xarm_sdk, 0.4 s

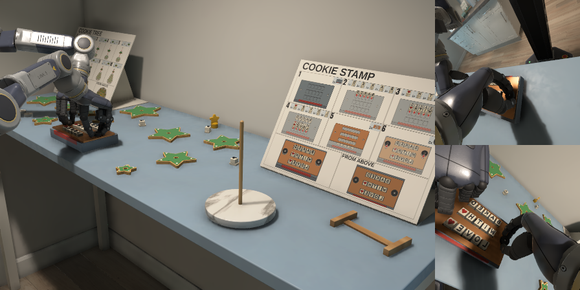R 448 -135 49, 1 1 -100, 100 9 1, 19, tips 14 28 124, 23 62 125, 7 63 125, -10 43 56, -22 42 51. L 444 25 48, 0 1 -100, 82 57 0, 19, tips 17 -29 124, 24 -62 125, 7 -63 125, -10 -43 56, -22 -41 51. Base. Camera -175 -1306 473, 64 68 -34, 73 -69 0
right.set_servo_cartesian([448.3, -135.0, 49.4, 179.6, -0.6, 95.0])
right.set_gripper_position(169)
right.move_thumb(13.9, 28.4, 124.0)
right.move_index(23.4, 62.4, 125.1)
right.move_middle(6.7, 62.6, 125.2)
right.move_ring(-9.9, 43.2, 55.8)
right.move_little(-21.8, 42.2, 50.9)
left.set_servo_cartesian([444.4, 25.0, 48.3, 179.7, -0.3, 125.0])
left.set_gripper_position(165)
left.move_thumb(16.7, -29.0, 124.3)
left.move_index(23.8, -62.4, 124.9)
left.move_middle(6.6, -62.9, 125.1)
left.move_ring(-10.1, -43.2, 55.6)
left.move_little(-21.8, -41.4, 50.9)
base.move(0.0, 0.0, 0.0)

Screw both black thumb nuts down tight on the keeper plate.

right.set_servo_cartesian([449.0, -135.1, 48.5, 180.0, -0.2, 66.4])
right.set_gripper_position(35)
right.move_thumb(16.8, 39.1, 121.4)
right.move_index(22.8, 59.2, 123.9)
right.move_middle(6.4, 58.4, 123.4)
right.move_ring(-10.1, 43.5, 55.6)
right.move_little(-21.2, 41.4, 51.6)
left.set_servo_cartesian([446.2, 23.6, 48.8, 180.3, -0.1, 96.2])
left.set_gripper_position(31)
left.move_thumb(12.9, -40.6, 121.2)
left.move_index(23.3, -58.2, 123.5)
left.move_middle(6.4, -57.2, 123.1)
left.move_ring(-10.2, -43.5, 55.4)
left.move_little(-21.4, -41.3, 50.9)
